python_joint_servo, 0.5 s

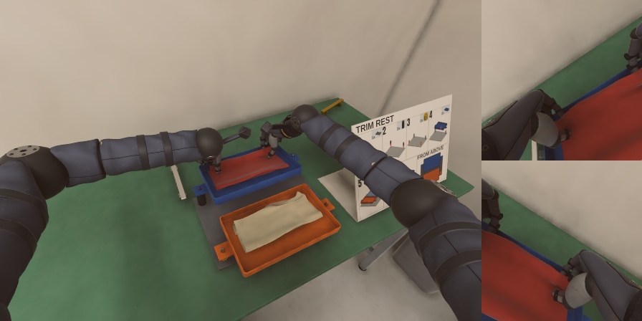R joints 67 17 -66 58 63 -54 12, 704 -56 92, -6 11 -99, 89 45 0, 13, tips 15 27 124, 15 67 125, 6 43 74, -10 41 64, -21 39 59. L joints 77 29 -93 91 41 -77 100, 625 112 91, 5 -12 -99, -89 -45 1, 11, tips 15 -28 125, 15 -65 125, 7 -43 73, -10 -41 64, -22 -39 59. Torso joints 752. Base. Head 3 45. Camera 131 4 616, 71 4 -71, 5 -100 0
right.servo_j([1.165, 0.302, -1.151, 1.019, 1.095, -0.949, 0.206])
right.gripper.move(0.013)
right.move_thumb(0.015, 0.027, 0.124)
right.move_index(0.015, 0.067, 0.125)
right.move_middle(0.006, 0.043, 0.074)
right.move_ring(-0.010, 0.041, 0.064)
right.move_little(-0.021, 0.039, 0.059)
left.servo_j([1.351, 0.500, -1.628, 1.587, 0.717, -1.347, 1.745])
left.gripper.move(0.011)
left.move_thumb(0.015, -0.028, 0.125)
left.move_index(0.015, -0.065, 0.125)
left.move_middle(0.007, -0.043, 0.073)
left.move_ring(-0.010, -0.041, 0.064)
left.move_little(-0.022, -0.039, 0.059)
torso.move(0.752)
base.move(0.000, 0.000, 0.000)
head.move(0.053, 0.785)

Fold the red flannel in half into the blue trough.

right.servo_j([1.171, 0.293, -1.149, 1.003, 1.099, -0.950, 0.199])
right.move_thumb(0.015, 0.028, 0.124)
right.move_middle(0.006, 0.043, 0.075)
right.move_ring(-0.010, 0.040, 0.066)
left.servo_j([1.354, 0.499, -1.625, 1.576, 0.722, -1.343, 1.735])
left.gripper.move(0.015)
left.move_index(0.014, -0.071, 0.126)
left.move_middle(0.007, -0.043, 0.074)
left.move_ring(-0.010, -0.040, 0.066)
left.move_little(-0.021, -0.039, 0.059)
